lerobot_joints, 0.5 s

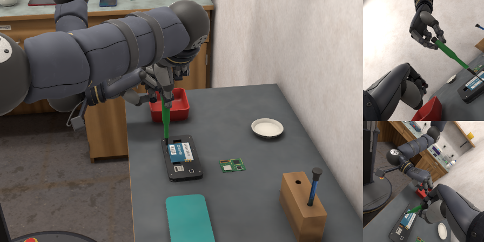R joints 47 41 -68 98 93 -65 -68, 423 -92 1021, 2 5 -100, -34 94 4, 3, tips 14 34 124, 16 58 125, 6 45 63, -10 43 56, -22 42 50. L joints 15 11 -89 78 -79 -96 103, 414 21 963, 84 25 -49, -51 3 -86, 0, tips 21 -44 80, 18 -48 125, 6 -43 74, -10 -40 67, -22 -39 60. Torso joints 921. Base. Camera 509 -868 1489, -6 83 -56, 100 7 -1
{"right_j1.pos": 46.6, "right_j2.pos": 41.0, "right_j3.pos": -68.3, "right_j4.pos": 98.0, "right_j5.pos": 92.6, "right_j6.pos": -65.1, "right_j7.pos": -67.8, "right_grip.pos": 3, "right_thumb_x.pos": 13.8, "right_thumb_y.pos": 33.9, "right_thumb_z.pos": 124.2, "right_index_x.pos": 15.9, "right_index_y.pos": 58.1, "right_index_z.pos": 124.9, "right_middle_x.pos": 6.4, "right_middle_y.pos": 45.0, "right_middle_z.pos": 62.9, "right_ring_x.pos": -10.3, "right_ring_y.pos": 43.0, "right_ring_z.pos": 55.9, "right_little_x.pos": -22.1, "right_little_y.pos": 42.1, "right_little_z.pos": 50.4, "left_j1.pos": 14.7, "left_j2.pos": 11.0, "left_j3.pos": -88.8, "left_j4.pos": 77.9, "left_j5.pos": -79.4, "left_j6.pos": -95.6, "left_j7.pos": 102.8, "left_grip.pos": 0, "left_thumb_x.pos": 20.9, "left_thumb_y.pos": -44.3, "left_thumb_z.pos": 80.4, "left_index_x.pos": 17.6, "left_index_y.pos": -47.9, "left_index_z.pos": 124.6, "left_middle_x.pos": 6.0, "left_middle_y.pos": -43.4, "left_middle_z.pos": 74.3, "left_ring_x.pos": -10.1, "left_ring_y.pos": -39.8, "left_ring_z.pos": 66.6, "left_little_x.pos": -22.3, "left_little_y.pos": -38.7, "left_little_z.pos": 59.9, "t1.pos": 920.7, "forward.pos": 0.0, "left.pos": 0.0, "turn_left.pos": 0.0}

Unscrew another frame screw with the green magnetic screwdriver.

{"right_j1.pos": 44.4, "right_j2.pos": 44.4, "right_j3.pos": -67.4, "right_j4.pos": 103.8, "right_j5.pos": 86.4, "right_j6.pos": -58.4, "right_j7.pos": -54.3, "right_grip.pos": 0, "right_thumb_x.pos": 17.3, "right_thumb_y.pos": 56.0, "right_thumb_z.pos": 116.1, "right_index_x.pos": 19.9, "right_index_y.pos": 36.5, "right_index_z.pos": 115.3, "right_middle_x.pos": 6.3, "right_middle_y.pos": 45.1, "right_middle_z.pos": 63.0, "right_ring_x.pos": -10.6, "right_ring_y.pos": 42.4, "right_ring_z.pos": 55.6, "right_little_x.pos": -21.7, "right_little_y.pos": 42.2, "right_little_z.pos": 50.4, "left_j1.pos": 14.7, "left_j2.pos": 10.9, "left_j3.pos": -88.9, "left_j4.pos": 78.0, "left_j5.pos": -79.5, "left_j6.pos": -95.6, "left_j7.pos": 102.8, "left_grip.pos": 0, "left_thumb_x.pos": 21.0, "left_thumb_y.pos": -44.0, "left_thumb_z.pos": 79.8, "left_index_x.pos": 17.2, "left_index_y.pos": -47.6, "left_index_z.pos": 124.3, "left_middle_x.pos": 6.0, "left_middle_y.pos": -43.2, "left_middle_z.pos": 74.8, "left_ring_x.pos": -10.1, "left_ring_y.pos": -39.9, "left_ring_z.pos": 66.5, "left_little_x.pos": -22.1, "left_little_y.pos": -38.9, "left_little_z.pos": 60.0, "t1.pos": 920.6, "forward.pos": 0.2, "left.pos": 0.0, "turn_left.pos": 0.0}
